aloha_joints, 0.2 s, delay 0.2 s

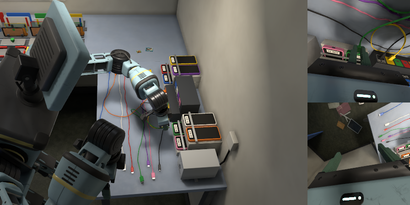R joints 149 48 -82 102 -60 114 -118, 420 -249 382, 0 0 -100, 0 100 0, 110. L joints 103 36 -79 92 65 -88 67, 597 200 67, 25 6 -97, -22 98 1, 11. Torso joints 406. Base. Camera 523 -656 1184, 1 67 -74, 100 7 7
[1.802, 0.622, -1.378, 1.605, 1.142, -1.536, 1.174, 0.10, 2.594, 0.838, -1.440, 1.788, -1.053, 1.993, -2.054, 1.00, 0.406, 0.000, 0.000, 0.000]

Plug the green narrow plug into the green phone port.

[1.774, 0.602, -1.384, 1.550, 1.122, -1.487, 1.125, 0.00, 2.594, 0.838, -1.440, 1.788, -1.053, 1.993, -2.053, 1.00, 0.406, 0.000, 0.000, 0.000]
